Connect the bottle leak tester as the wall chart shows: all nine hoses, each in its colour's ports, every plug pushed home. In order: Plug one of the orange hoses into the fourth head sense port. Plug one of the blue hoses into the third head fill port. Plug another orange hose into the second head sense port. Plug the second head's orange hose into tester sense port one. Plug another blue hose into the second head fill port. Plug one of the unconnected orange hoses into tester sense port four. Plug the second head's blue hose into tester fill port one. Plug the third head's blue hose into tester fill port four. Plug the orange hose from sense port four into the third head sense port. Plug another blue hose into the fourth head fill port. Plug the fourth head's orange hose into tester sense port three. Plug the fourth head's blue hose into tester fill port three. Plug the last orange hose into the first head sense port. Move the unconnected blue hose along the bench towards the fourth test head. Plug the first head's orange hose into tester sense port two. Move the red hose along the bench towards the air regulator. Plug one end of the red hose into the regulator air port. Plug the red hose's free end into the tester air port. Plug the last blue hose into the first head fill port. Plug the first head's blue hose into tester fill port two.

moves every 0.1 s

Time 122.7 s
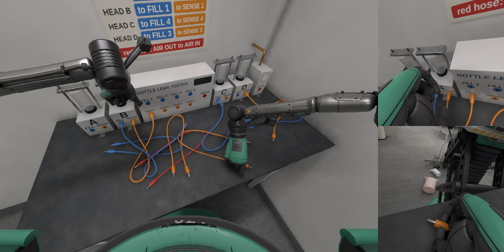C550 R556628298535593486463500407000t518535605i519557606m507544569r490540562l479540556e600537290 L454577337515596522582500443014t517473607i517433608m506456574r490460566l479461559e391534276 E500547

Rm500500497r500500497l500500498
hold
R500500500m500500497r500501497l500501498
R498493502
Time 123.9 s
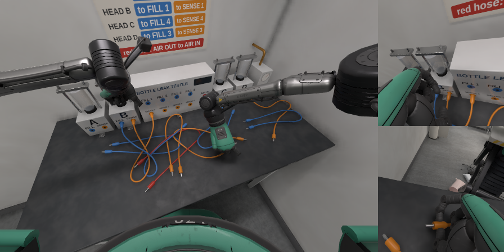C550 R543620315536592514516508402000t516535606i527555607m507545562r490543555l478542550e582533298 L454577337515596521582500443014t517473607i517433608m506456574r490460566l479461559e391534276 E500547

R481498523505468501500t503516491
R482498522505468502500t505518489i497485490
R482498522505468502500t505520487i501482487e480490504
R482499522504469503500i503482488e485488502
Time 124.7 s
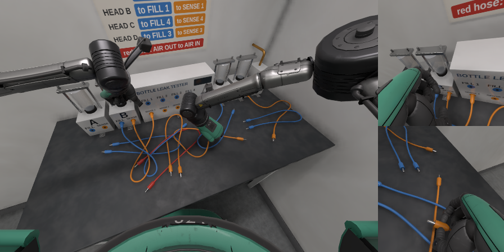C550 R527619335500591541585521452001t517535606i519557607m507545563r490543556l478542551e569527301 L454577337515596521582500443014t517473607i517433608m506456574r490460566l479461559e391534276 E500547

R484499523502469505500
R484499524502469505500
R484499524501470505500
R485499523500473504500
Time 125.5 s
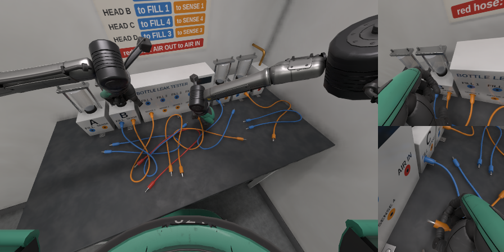C550 R512619354460588525590533528001t518535606i519557607m507545563r490543556l478542551e573525301 L454577337515596522582500443014t517473607i517433608m506456574r490460566l479461559e391534276 E500547

R491499517500494501500
R495499510t503520487i504481487
Rt503516491i503485491m500500499l501500499
R500500500t502512494i502489494m500501498r500501499l500500499
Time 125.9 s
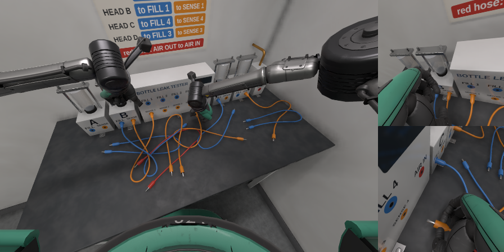C550 R510619358458588523589534531001t518535606i519557607m507545562r490543555l478542550e571527301 L454577337515596521582500443014t517473607i517433608m506456574r490460566l479461559e391534276 E500547

Rt502509495i501491495m500500499
Ri502491495
Rt502510494m500500501r500499500l501500501
R498499504499500500500
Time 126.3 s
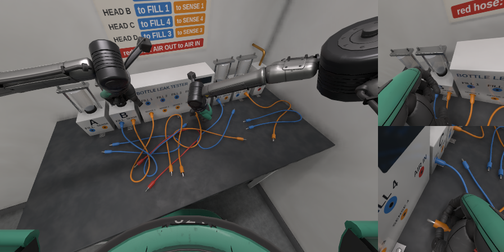C550 R510619358458588523589534531002t519534606i519557608m507545562r490543555l478542550e571527301 L454577337515596521582500443014t517473607i517433608m506456574r490460566l479461559e391534276 E500547

R494497510497499499500
R492496514496499499500e490512503
R491497514496499499500e490512502
R494498513497499499500t501512494i502489494e489509502
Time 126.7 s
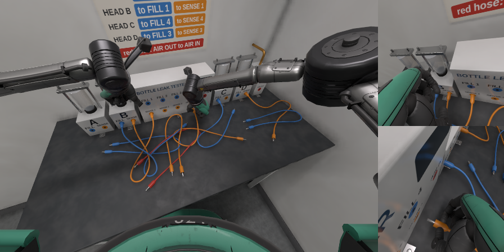C550 R507618363459590518589534530002t519534606i519557608m507546562r490543555l478542551e567530302 L454577337515596522582500443014t517473607i517433608m506456574r490460566l479461559e391534276 E500547

R495498511t501510495i502490495
R497499509
R497500507i499490494
R498500507
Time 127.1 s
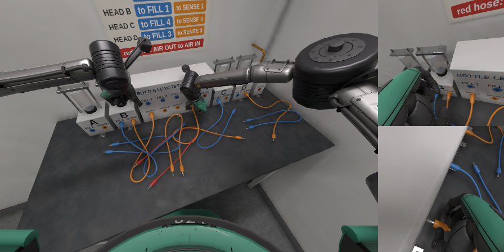C550 R505618367460590517589534530002t519534606i519557608m507546562r490543555l478542551e564532302 L454577337515596521582500443014t517473607i517433608m506456574r490460566l479461559e391534276 E500547

R498500506
R499499504
R499499504t502513493i503488493r500500501
Rt502515492i503486491
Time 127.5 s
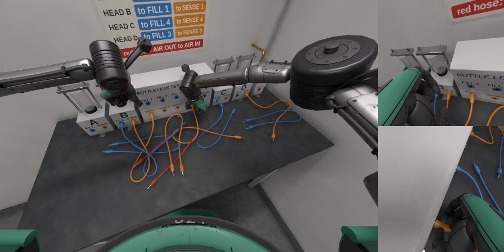C550 R505618368460590517589534530002t518535605i518557607m507546562r490543556l478542551e563533303 L454577337515596522582500443014t517473607i517433608m506456574r490460566l479461559e391534277 E500547

Rt503517490i504484489
Rt504520488i505481487
R499499502t504521487i505480486
R500499498
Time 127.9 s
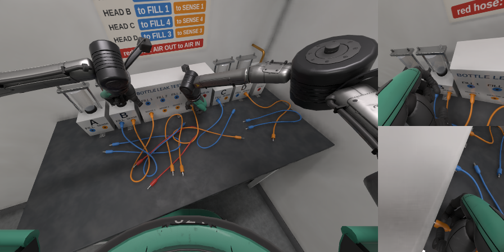C550 R505618368460590518589534530001t518535605i519557607m507546562r490543556l478542551e563533303 L454577337515596522582500443014t517473607i517433608m506456574r490460566l479461559e391534276 E500547

R502499494
R504500490
R505499488501500500500t502517491i504484490r500501499l500500499e512500499
R505499488t502513494i503487493m500500499r499501498e515503498
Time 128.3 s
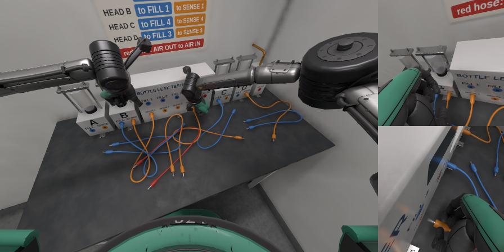C550 R507618364460590518589534531001t519535606i519557607m507546562r490544556l478542550e567532302 L454577337515596521582500443014t517473607i517433608m506456574r490460566l479461559e391534276 E500547

R505500490502500501500t501509496i502491495e515504498
R506501493504499502500t501509495e514500498
R505501495504499502500m500500501r500500501
R503500497
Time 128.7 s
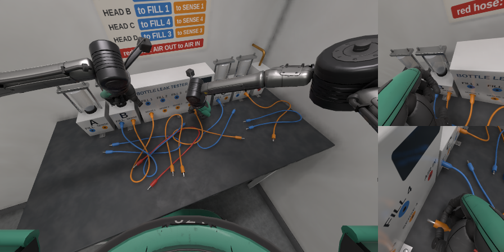C550 R509618361457588522588534533002t519534606i519557607m507546562r490544555l478542550e572532301 L454577337515596521582500443014t517473607i517433608m506456574r490460566l479461559e391534276 E500547

hold
hold
hold
hold
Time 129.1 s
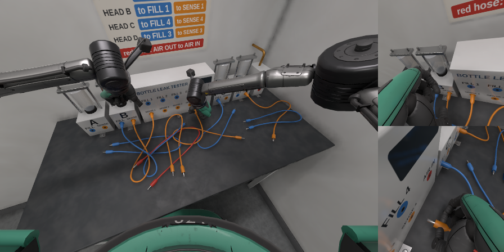C550 R509618361457588522588534533002t519534606i519557607m507546562r490544556l478542550e573532301 L454577337515596521582500443014t517473607i517433608m506456574r490460566l479461559e391534276 E500547

hold
R496499505497500499500
R492499511495500498500
R491499512495500498500
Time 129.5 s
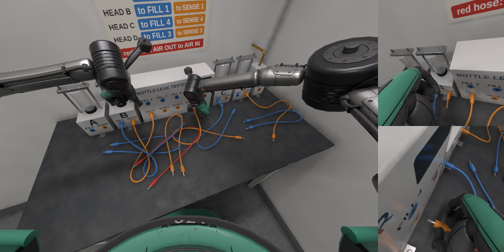C550 R507618364459589518589534531002t519534606i519557607m507546562r490544556l478542550e569533302 L454577337515596522582500443014t517473607i517433608m506456574r490460566l479461559e391534276 E500547

R493499509496500498500
R496499508
R497499507
R498499507
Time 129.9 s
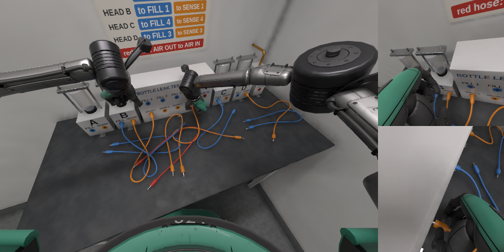C550 R505618367460590515589534530002t519534606i519557607m507546562r490544556l478542550e564535302 L454577337515596521582500443014t517473607i517433608m506456574r490460566l479461559e391534276 E500547

R498500506
hold
hold
R500499501t502512494i502488493l501499501
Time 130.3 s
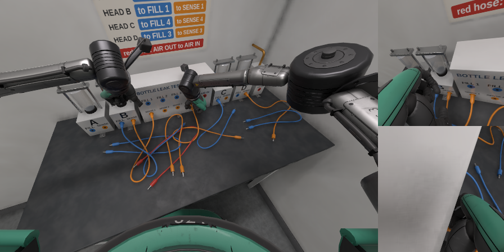C550 R505618368460590516589534530002t519534606i519557607m507546562r490544556l478542550e563535303 L454577337515596522582500443014t517473607i517433608m506456574r490460566l479461559e391534276 E500547

Rt502514492i503486491
Rt502518490i503483489
R499500502t502520488i504481487
R498500504t503522486i505480485
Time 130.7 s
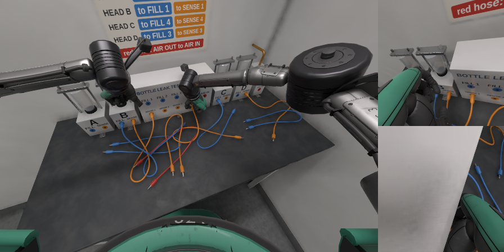C550 R505618369460590516589534530001t518535605i519557607m507546562r490544556l478541551e563536303 L454577337515596522582500443014t517473607i517433608m506456574r490460566l479461559e391534276 E500547

R497500505
R497499506
R497500506t503521487
R497499507
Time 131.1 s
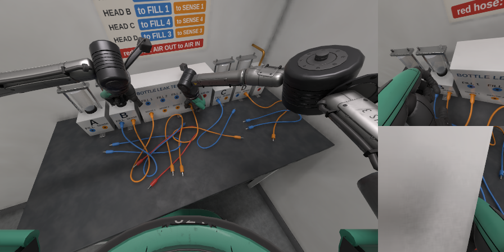C550 R504618370460590516589534530001t518535605i519557607m507546562r490544556l478541551e561536303 L454577337515596522582500443014t517473607i517433608m506456574r490460566l479461559e391534276 E500547

R496499507
R495498507
R495499508
hold
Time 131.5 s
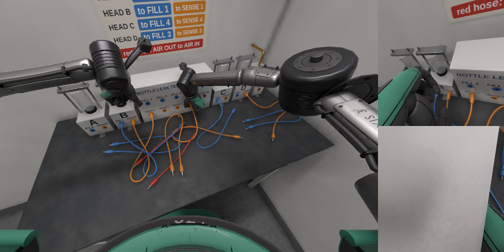C550 R503618372460590516589534530001t517536605i518557607m507546562r490544556l478541551e559537303 L454577337515596522582500443014t517473607i517433608m506456574r490460566l479461559e391534277 E500547

R496500505
R497499504
R498499502
R500499499
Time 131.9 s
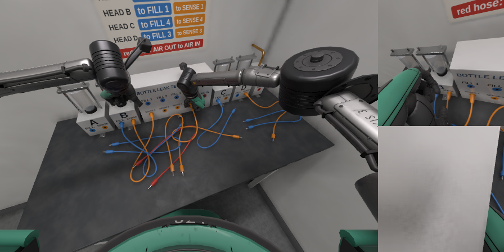C550 R503618371460590516589534530001t517536605i519557607m507546562r490544556l478541551e559537303 L454577337515596522582500443014t517473607i517433608m506456574r490460566l479461559e391534276 E500547

R501500497
R502500495
Rt503518490i504482488l500501500
Rt502517491i504483489
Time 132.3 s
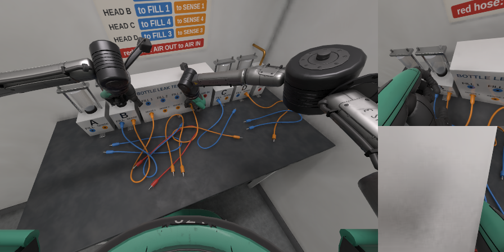C550 R504618370460590516589534531001t519535606i519557607m507546562r490544556l478542551e562536302 L454577337515596521582500443014t517473607i517433608m506456574r490460566l479461559e391534276 E500547

Rt502519489i504481487
Rt502521487i505480485
Rt502519490i504482488
Rt500508496i501492496
R501500498t500499500i500500501
R501500499t500499500i500501500
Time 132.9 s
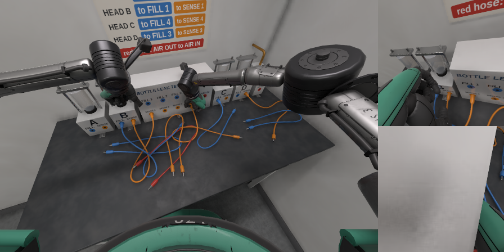C550 R504618370460590516589534531003t519533606i518558608m507546562r490544556l478542551e561536302 L454577337515596521582500443014t517473607i517433608m506456574r490460566l479461559e391534276 E500547

R500500498t500499499i500502499
R502495494t500498500i500502499
R504488489t499495500i499504500m500500501
R506482482500501499500t499494501i499508500m500499505r500500503l500499501
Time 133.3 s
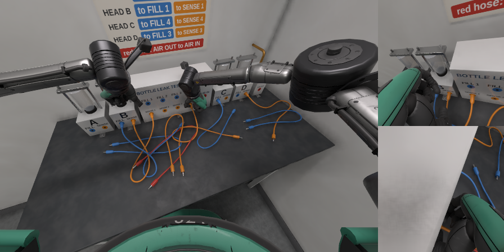C550 R505614367460590516589534530009t519530606i518562608m507546563r490544556l478542551e564534302 L454577337515596521582500443014t517473607i517433608m506456574r490460566l479461559e391534276 E500547

R508479475501502498500t498496500i499506500m500498507r500499504l500498503
R511478468502504495500m500498507r500497507l501498506
R514477461502507492500m500500506r500498504l501499503
R515478454503509490500m500500504r500500503l501498503
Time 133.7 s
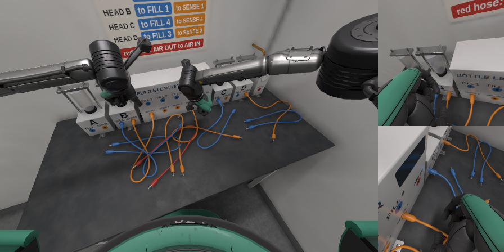C550 R511605353469593522594525524014t517527606i517567608m507544572r490541562l478540556e571525301 L454577337515596521582500443014t517473607i517433608m506456574r490460566l479461559e391534276 E500547

R517479450503510488500m500500503r500500502l501499503
R517482451503509487500r500500502l501500504e500480497
R516486454502509488500l500500502e495484497
R513490459501508490500r500499501l500500501
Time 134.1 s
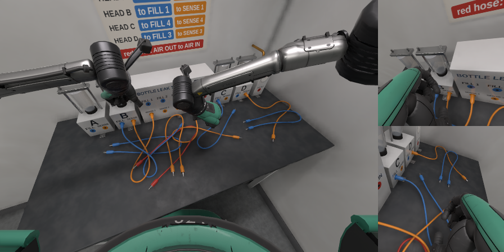C550 R518599333489595529599508512013t517527606i517567608m507543574r490541565l479539559e573517299 L454578338515596522582500443014t517473607i517433608m506456574r490460566l479461559e391534276 E500547

R512493464501506491500
R511495469501504494500r500499501
R509498474500503496500
R506499484
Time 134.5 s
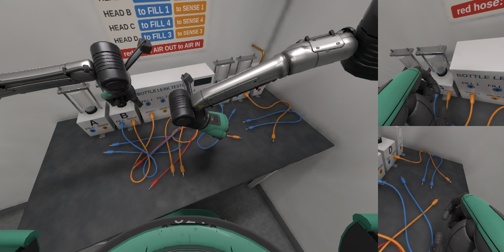C550 R523597321497595531600500507013t517527606i517567608m507543574r490540566l478539559e573515299 L454578337515596521582500443014t517473607i517433608m506456574r490460566l479461559e391534276 E500547

R502500494
R500500499
hold
hold
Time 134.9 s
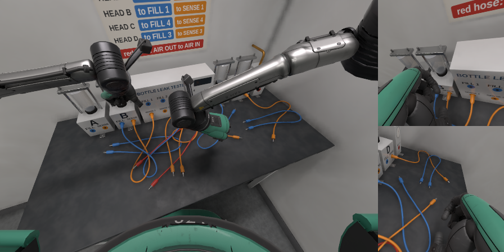C550 R523597320498595531600500507013t517527606i517567608m507543574r490540566l479539559e573515298 L454578337515596521582500443014t517473607i517433608m506456574r490460566l479461559e391534276 E500547

B500500507
B501500523
B503500541
B503500554
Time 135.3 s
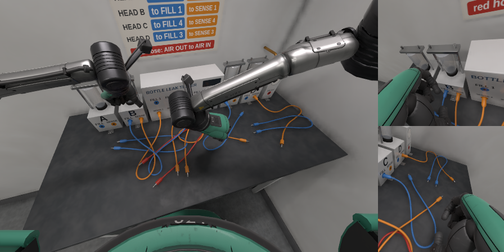C550 R523597320498595531600500507013t517527606i517567608m507543574r490540566l479539559e574515297 L454578338515596522582500443014t517473607i517433608m506456574r490460566l479461559e392534278 E500547

B503500559
B503500558
B503500549
B502500534
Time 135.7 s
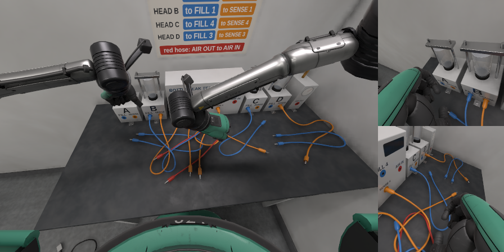C550 R523597320498595530600500507013t517527606i517567608m507543574r490540566l479539559e574515298 L455578337515596522582500443014t517473607i517433608m506456574r490460566l479461559e392534277 E500547

B501500516
hold
hold
R497505506499508500500e489504503 L488505500
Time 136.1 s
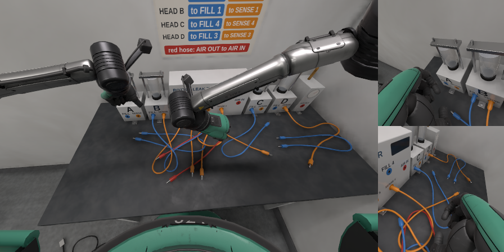C550 R523597320498595530600500507013t517527606i517567608m507543574r490540566l479539559e573515299 L454578337515596521582500443014t517473607i517433608m506456574r490460566l479461559e391534276 E500547

R493511513497516500500e478502504 L474512500
R490517516496522500500e474510507 L465520500
R489520517496526501500 L463525501
R491521517496529502500 L466523501
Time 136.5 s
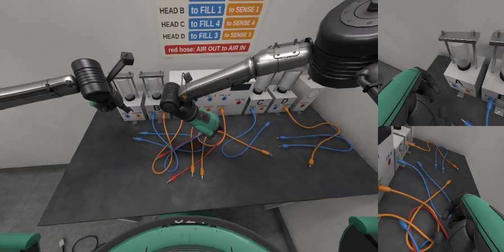C550 R520603326506597525597500476013t517527606i517567608m507543574r490540566l479539559e564520301 L442585338515596521582500443014t517473607i517433608m506456574r490460566l479461559e384536265 E500547

R493523516496528502500 L471524500
R493521515496525502500 L477520500500501500500
R493520514497522503500 L481517500
R494520512498517502500 L489510499
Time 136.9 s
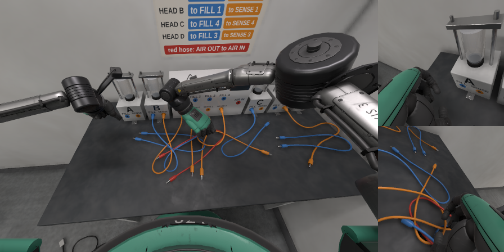C550 R516614333512598514579500438013t517527606i517567608m507543574r490540566l479539559e555532303 L430595338515597521581500442014t517473607i517433608m506456574r490460566l479461559e380538257 E500547

R495518510499512501500 L496503499
R498511506500506501500
hold
L501499500
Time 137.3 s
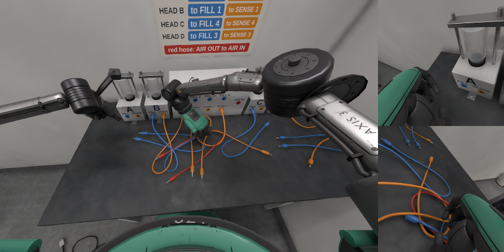C550 R515618335512598513574500432013t517527606i517567608m507543574r490540566l479539559e551538302 L430595338515597521581500442014t517473607i517433608m506456574r490460566l479461559e379539256 E500547

hold
hold
hold
R499499500
R499499501 L500500501
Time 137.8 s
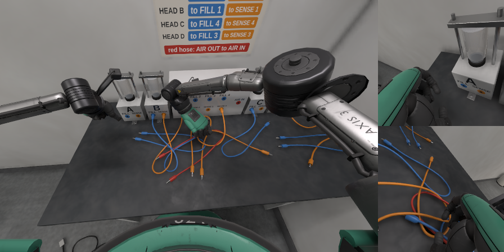C550 R515618335512598513574500432013t517527606i517567608m507543574r490540566l479539559e552537302 L430595338515597521581500442014t517473607i517433608m506456574r490460566l479461559e379539256 E500547

hold
R500500500
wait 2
R504504503500501500500t500505500i500495500
R509508506500502500500
